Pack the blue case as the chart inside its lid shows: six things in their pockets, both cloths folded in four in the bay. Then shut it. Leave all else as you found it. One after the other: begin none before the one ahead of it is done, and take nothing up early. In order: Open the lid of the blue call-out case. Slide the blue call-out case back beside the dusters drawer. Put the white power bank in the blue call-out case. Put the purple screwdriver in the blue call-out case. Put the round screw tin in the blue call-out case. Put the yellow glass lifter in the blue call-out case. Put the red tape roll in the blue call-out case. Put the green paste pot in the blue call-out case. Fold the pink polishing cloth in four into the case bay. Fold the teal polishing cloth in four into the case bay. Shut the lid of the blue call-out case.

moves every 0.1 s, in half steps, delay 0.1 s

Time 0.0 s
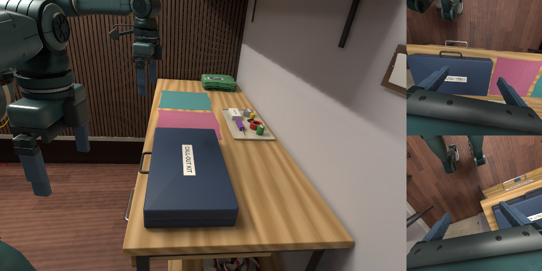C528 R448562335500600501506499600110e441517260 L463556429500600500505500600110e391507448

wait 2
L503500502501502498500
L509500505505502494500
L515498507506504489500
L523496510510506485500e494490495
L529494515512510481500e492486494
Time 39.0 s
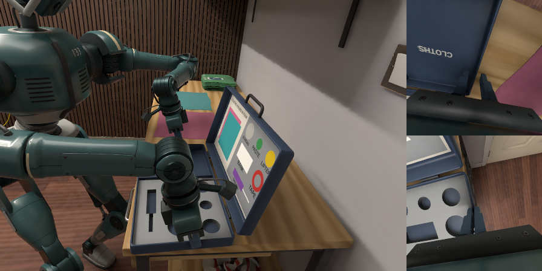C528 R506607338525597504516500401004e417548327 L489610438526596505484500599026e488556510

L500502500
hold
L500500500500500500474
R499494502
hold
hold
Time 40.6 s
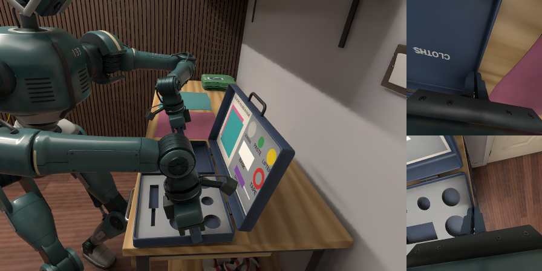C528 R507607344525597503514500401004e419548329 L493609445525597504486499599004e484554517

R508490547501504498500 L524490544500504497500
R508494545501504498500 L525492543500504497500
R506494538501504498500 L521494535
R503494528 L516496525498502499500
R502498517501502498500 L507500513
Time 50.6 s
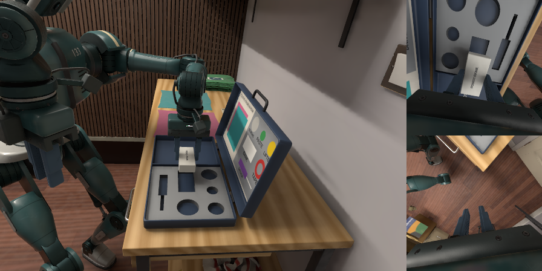C528 R445563329500600500587500451022e376528306 L497598396500600502401500490044e494550469

L506536477
hold
hold
hold
hold
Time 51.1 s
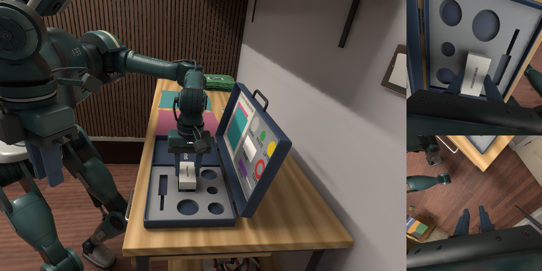C528 R445563329500600500587500451022e376528306 L498604392500600501401500490044e493553466

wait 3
L499502504
L498506506
L498512503
L500516500
L500522500
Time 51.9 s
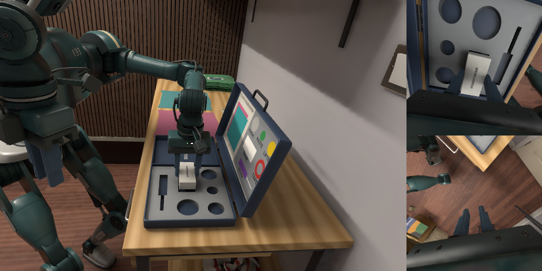C528 R445563329500600500587500451022e376528306 L497606393500600501401500490044e493554467

L500524500
L500516500
L500506500
hold
hold
L500500500499500502510
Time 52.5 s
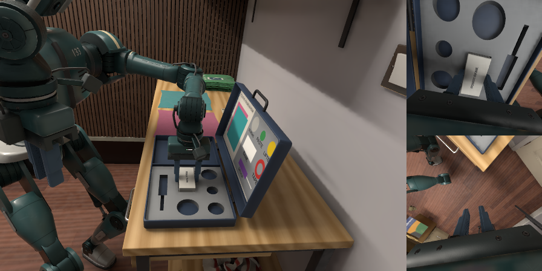C528 R445563329500600500587500451022e376528306 L497610393500600501401500490044e493555467

L500500500499500502506
hold
hold
L500484503
L499454504
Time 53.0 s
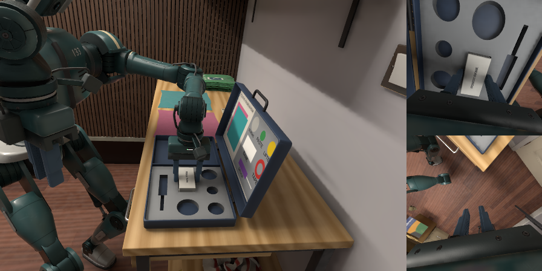C528 R445563329500600500587500451022e376528306 L497610393499600500401500490050e493555468

L497438526
L493446561
L491464595e507480592
L487480617e500486617
L487492627501500498500
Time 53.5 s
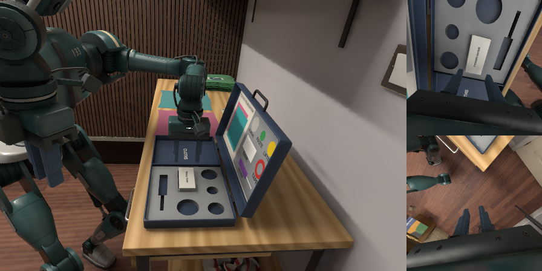C528 R445563329500600500587500451022e376528306 L496597407500600500401500490050e494549486

L486496631
L486496631
L484496633
L486496634
L488496631
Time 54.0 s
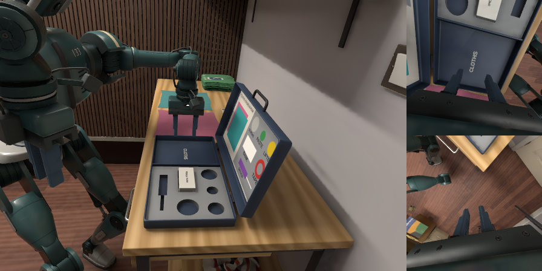C528 R445563329500600500587500451022e376528306 L492596441500600500401500490050e484549519

L498496628
L509496621
L524496608503500500500
L538496597
L555496582
